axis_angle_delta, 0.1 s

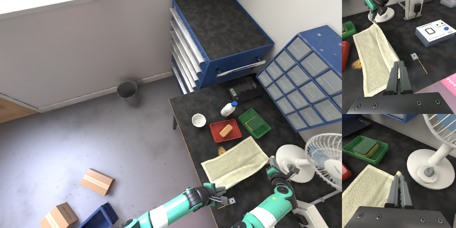R 269 -560 818, 57 -47 -67, -64 -77 0, 4. L 132 -261 832, 2 -74 -67, -100 -2 -1, 4. Base. Head 0 69. Camera 256 0 1556, 36 0 -93, 0 -100 0

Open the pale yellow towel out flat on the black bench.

right position: -1.9 -1.2 -2.2; rotation: -0.03 0.00 -1.00 2.8; gripper: 0.5
left position: -2.7 -0.9 -2.9; rotation: 0.01 0.17 -0.99 3.0; gripper: 0.6
base: 0.0 0.0 0.0
